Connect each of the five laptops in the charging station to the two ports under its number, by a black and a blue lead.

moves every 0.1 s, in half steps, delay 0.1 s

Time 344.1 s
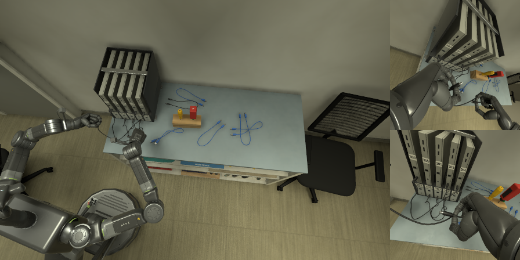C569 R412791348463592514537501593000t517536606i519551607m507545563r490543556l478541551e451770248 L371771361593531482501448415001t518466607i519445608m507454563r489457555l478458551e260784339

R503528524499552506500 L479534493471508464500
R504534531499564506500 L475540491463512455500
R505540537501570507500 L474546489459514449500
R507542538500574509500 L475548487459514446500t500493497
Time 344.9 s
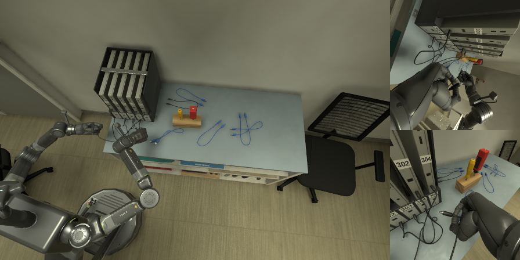C569 R416805362477589540594509534000t517536606i519551607m507545563r490543556l478541551e442775266 L363784357588464469453428449001t517465607i519445608m507454563r489457555l478458551e248817322

R506548540500574509500 L493514496486504484500
R507556542501570507500e433522575 L497506496495502493500
R505568541502556505500e437524562
R505578537500538504500
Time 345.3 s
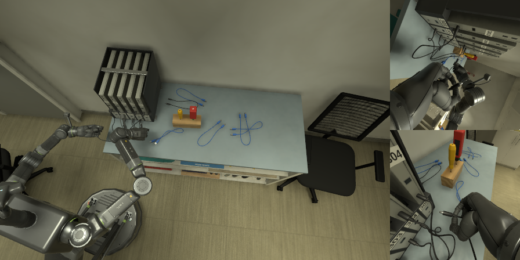C569 R418816371492588547599514491000t517536606i519551607m507545563r490543556l478541551e431779280 L362786357584455470446429454001t517465607i519445608m507454563r489457555l478458551e248821318

R504586531501520503500
R504582527
R503576524
R500568525500500500500
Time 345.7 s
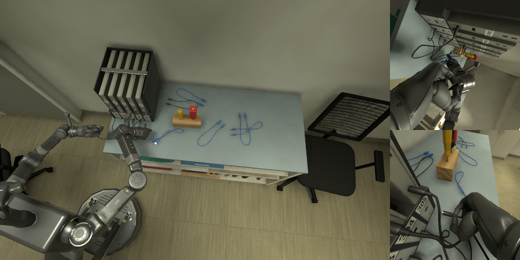C569 R419834377495588548597515482000t517536606i519551607m507545563r490543556l478541551e424786284 L362786357584455470446429454001t517465607i519445608m507454563r489457555l478458551e248821318

R502546526
R501526523
R502508513
hold
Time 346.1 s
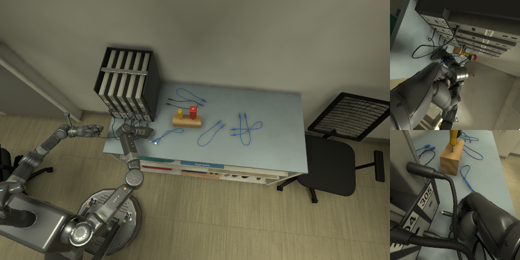C569 R419839381495588547597515482000t517536606i519551607m507545563r490543556l478541551e419789287 L362786357584455470446429454001t517465607i519445608m507454563r489457555l478458551e248821318

hold
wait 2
R502498501 L501498498
R503498499
hold
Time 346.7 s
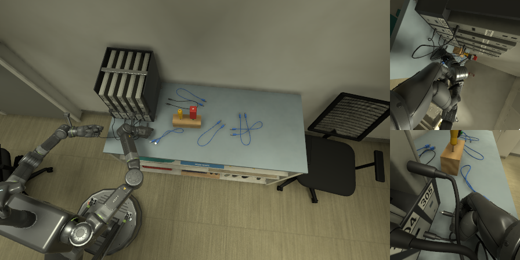C569 R419839381495588547597515482000t517536606i519551607m507545563r490543556l478541551e419789287 L362786357584455470446429454001t517465607i519445608m507454563r489457555l478458551e248821318

hold
hold
R499496502
R499494506501500498500 L501498498
R499494511
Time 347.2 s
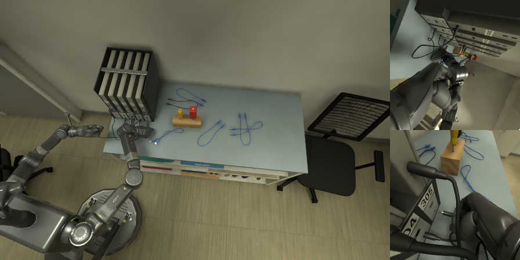C569 R419839382496588548597515482000t517536606i519551607m507545563r490543556l478541551e418789288 L362786357584455470446429454001t517465607i519445608m507454563r489457555l478458551e248821318

R501496512
R502498510
R501496507
R500496504
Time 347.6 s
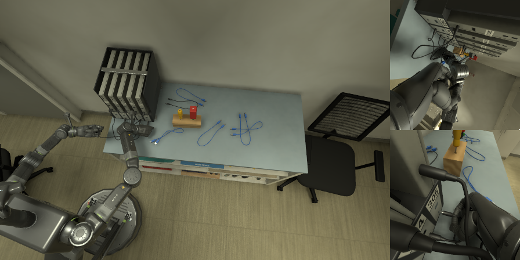C569 R419839384496588548597514482000t517536606i519551607m507545563r490543556l478541551e416789289 L362786357584455470446429454001t517465607i519445608m507454563r489457555l478458551e248821318

R500496504
R500496504
R498492504
R496490503e494488506
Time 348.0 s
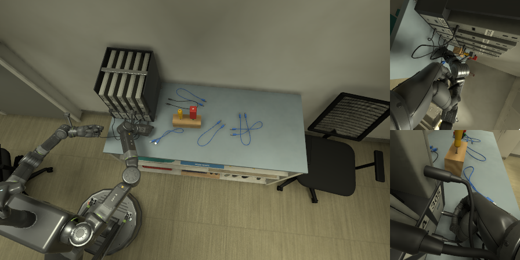C569 R419839385496588548597514482000t517536606i519551607m507545563r490543556l478541551e415788290 L362786357584455470446429454001t517465607i519445608m507454563r489457555l478458551e248821318

R496488503 Lt502495498
R495488504
R495490504
hold
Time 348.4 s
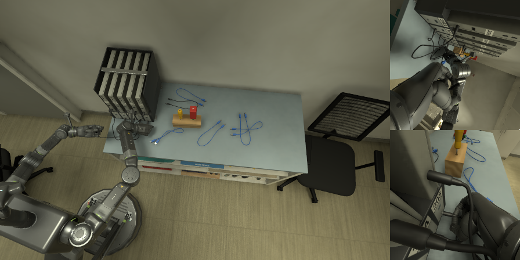C569 R419837385496588548597514482000t517536606i519551607m507545563r490543556l478541551e414787290 L362786357584455470446429454001t518465607i519445608m507454563r489457555l478458551e249821318

hold
hold
R495494504
R494492506
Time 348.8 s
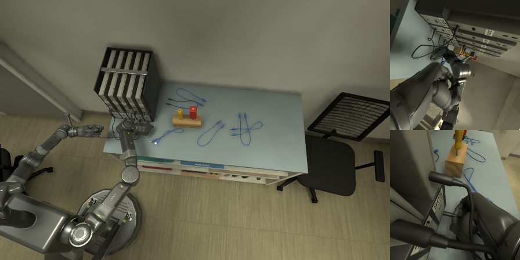C569 R419837386496588548597514482000t517536606i519551607m507545563r490543556l478541551e414786291 L362786357584455470446429454001t518465607i519445607m507454563r489457555l478458551e249821318

R494490508
R494488506
hold
hold
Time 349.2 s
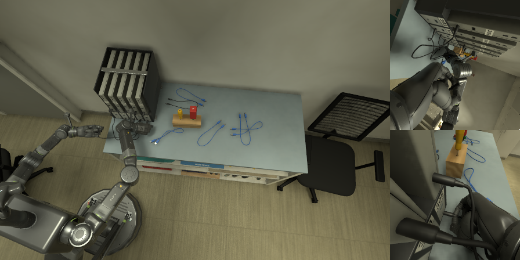C569 R418836386496588548597514481000t517537605i519551608m507545563r490543556l478541551e414786291 L362786357584455470446429454001t518466607i519445607m507454563r489457555l478458551e249821318

R495494504
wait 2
R496494512500498500500
R496494516
R494494520
R494492520
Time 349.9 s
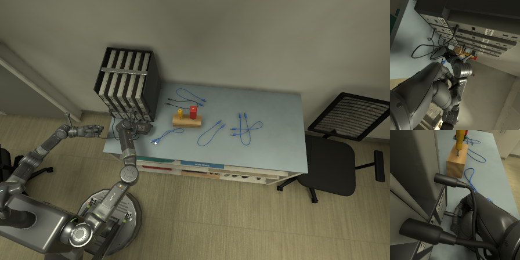C569 R418836387496588547597514481000t515538604i519552608m507545563r490543556l478541551e412786292 L362786357584455470446429454001t518466607i519445607m507454563r489457555l478458551e249821318

R494492520
R495492518
R495494509
R497492501 L498498499
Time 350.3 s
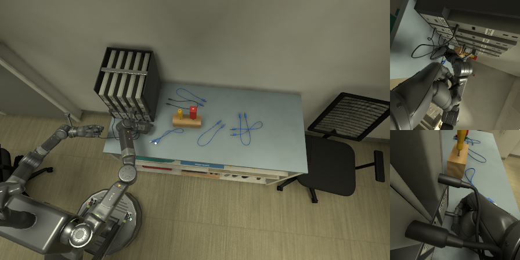C569 R419837387496588547597514481000t515538604i519552608m507545563r490543556l478541551e411786292 L363786357584455470446429454001t518466607i519445607m507454563r489457555l478458551e249821318

R500494496
R500494491
hold
hold
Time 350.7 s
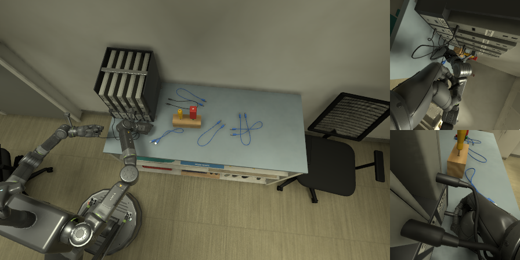C569 R419837387496588548597514482000t516538605i519552608m507545563r490543556l478541551e413786291 L362786357584455470446429454001t518466607i519445607m507454563r489457555l478458551e248821318

hold
Rt502508496i502491493m500500501r500500501l500500501
Rt501500501i500501497m500499505r500500503l501499503
Rt500490502i498514499m499499510r500498508l501498507
Rt500487502i498517499m499500508r500499506l500499505
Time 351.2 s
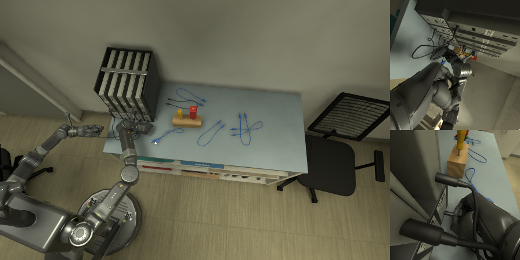C569 R419836387496588548597514482000t517536606i519556607m507544568r490542559l478540554e413786291 L362786357584455470446429454001t518466607i519445607m507454563r489457555l478458551e248821318

Rt500486501i498517500m500500506l500499503
Rt500493500i499508500m500500502r500500502l500500502
Rm500500502r500500502
Ri500499501l501500502
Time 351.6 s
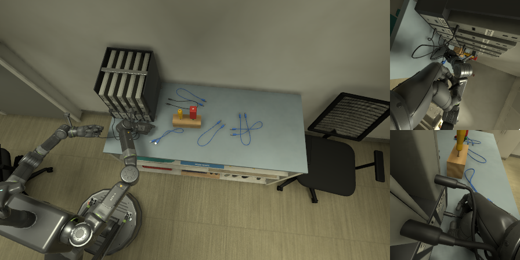C569 R419836387496588548597514482019t517523607i517571607m506544573r490541564l478539558e414786291 L362786357584455470446429454001t518466607i519445607m507454563r489457555l478458551e248821318

Rm500500501r500500502
Ri500499500
Rr500499501
hold
R501498498
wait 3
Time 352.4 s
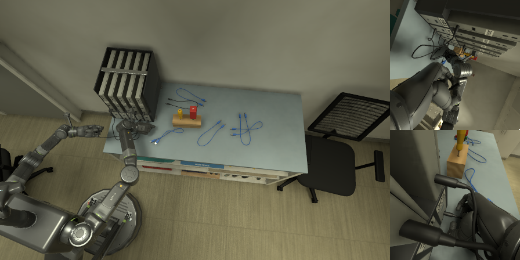C569 R419836387496588547597514482018t517523606i517570607m506544574r490540566l479539559e413786291 L362786357584455470446429454001t518466607i519445607m507454563r489457555l478458551e248821318

hold
hold
hold
hold
hold
R501498498
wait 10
R501498498
hold
hold
hold
hold
hold
R498498499
hold
hold
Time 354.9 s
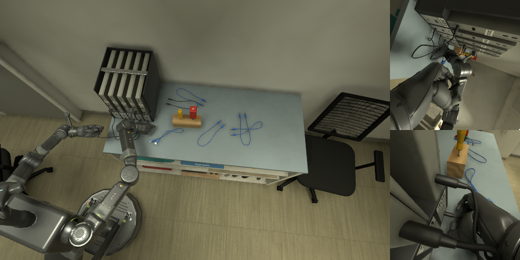C569 R419837387496588547597514482018t517523606i517570607m506544574r490540566l479539559e413786291 L362786357584455470446429454001t518466607i519445607m507454563r489457555l478458551e248821318

R501498498
hold
Rr500500501
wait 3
R500494496
R501482489
R502466479
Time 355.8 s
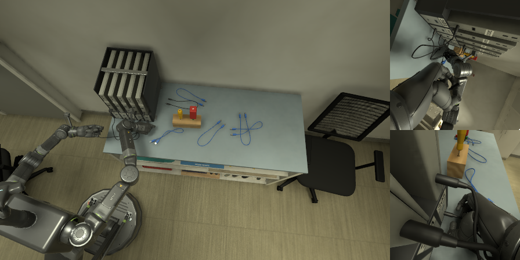C569 R419835386496588547597514482018t517523606i517570607m506544574r490540566l479539559e414786291 L362786357584455470446429454001t518466607i519445607m507454563r489457555l478458551e248821318

R502450462501494498500
R499438443500484496500
R499432422502472492500e591476435
R493432403506458489500e603474412
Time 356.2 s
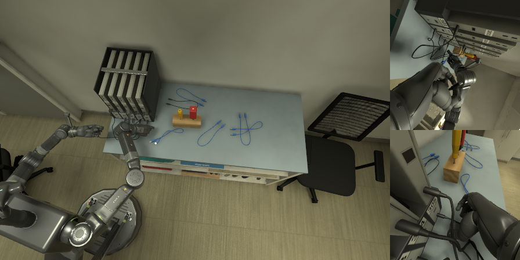C569 R419825377494588548599512491018t517523606i517570607m506544574r490540566l479539559e426783283 L362786357584455470446429454001t518466607i519445607m507454563r489457555l478458551e248821318

R486436395513450498500e606480391
R475434398521448516500e598488376
R469434413527454535500
R464438431531460548500
